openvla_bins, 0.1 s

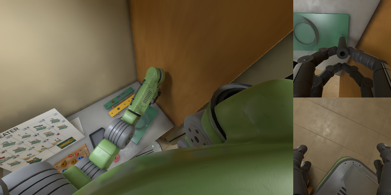R 313 691 866, 37 69 62, -49 71 -50, 126, tips 18 -74 147, 18 74 147, -18 74 147, -18 -74 147. L 41 18 702, -1 50 87, 56 -72 42, 13, tips 19 15 146, 18 -14 146, -18 -5 146, -18 5 146. Base. Head -20 60. Camera 1661, 0 -50 -87

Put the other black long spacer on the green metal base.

128 128 128 128 128 128 255 128 128 128 128 128 128 128 128 128 128 128 128 128 135 140 128 128 128 0 128 128 128 128 128 128 128 128 128 128 128 128 128 128 128 128 128
